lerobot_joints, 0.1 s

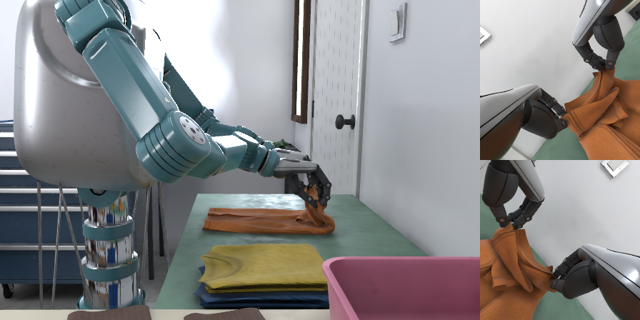R joints 40 28 -74 103 -24 -69 78, 517 -92 859, 47 -5 -88, 88 9 47, 0, tips 17 41 123, 22 56 126, 4 56 125. L joints 39 27 -71 101 -21 -56 70, 522 59 859, 47 -4 -88, -85 26 -46, 0, tips 14 -44 122, 22 -56 126, 4 -48 122. Torso joints 347. Base. Camera 304 -1015 1097, 3 99 -15, 100 -3 1
{"right_j1.pos": 39.5, "right_j2.pos": 28.2, "right_j3.pos": -74.0, "right_j4.pos": 103.1, "right_j5.pos": -24.1, "right_j6.pos": -69.0, "right_j7.pos": 77.8, "right_grip.pos": 0, "right_thumb_x.pos": 16.9, "right_thumb_y.pos": 41.1, "right_thumb_z.pos": 123.4, "right_index_x.pos": 21.7, "right_index_y.pos": 56.3, "right_index_z.pos": 125.8, "right_middle_x.pos": 4.4, "right_middle_y.pos": 55.6, "right_middle_z.pos": 125.2, "left_j1.pos": 38.8, "left_j2.pos": 27.3, "left_j3.pos": -71.1, "left_j4.pos": 100.9, "left_j5.pos": -21.0, "left_j6.pos": -56.4, "left_j7.pos": 69.7, "left_grip.pos": 0, "left_thumb_x.pos": 13.6, "left_thumb_y.pos": -44.4, "left_thumb_z.pos": 121.8, "left_index_x.pos": 22.0, "left_index_y.pos": -55.9, "left_index_z.pos": 126.0, "left_middle_x.pos": 3.8, "left_middle_y.pos": -47.7, "left_middle_z.pos": 122.3, "t1.pos": 346.8, "forward.pos": 0.0, "left.pos": 0.0, "turn_left.pos": 0.0}

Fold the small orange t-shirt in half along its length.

{"right_j1.pos": 37.9, "right_j2.pos": 28.7, "right_j3.pos": -74.6, "right_j4.pos": 105.2, "right_j5.pos": -27.9, "right_j6.pos": -70.3, "right_j7.pos": 78.9, "right_grip.pos": 0, "right_thumb_x.pos": 20.4, "right_thumb_y.pos": 73.5, "right_thumb_z.pos": 106.0, "right_index_x.pos": 18.9, "right_index_y.pos": 30.6, "right_index_z.pos": 112.8, "right_middle_x.pos": 4.6, "right_middle_y.pos": 43.5, "right_middle_z.pos": 118.9, "left_j1.pos": 36.8, "left_j2.pos": 28.3, "left_j3.pos": -70.9, "left_j4.pos": 103.3, "left_j5.pos": -25.0, "left_j6.pos": -56.8, "left_j7.pos": 71.2, "left_grip.pos": 0, "left_thumb_x.pos": 19.6, "left_thumb_y.pos": -73.1, "left_thumb_z.pos": 105.8, "left_index_x.pos": 18.8, "left_index_y.pos": -28.9, "left_index_z.pos": 112.0, "left_middle_x.pos": 4.6, "left_middle_y.pos": -42.2, "left_middle_z.pos": 119.2, "t1.pos": 346.8, "forward.pos": 0.0, "left.pos": 0.0, "turn_left.pos": 0.0}
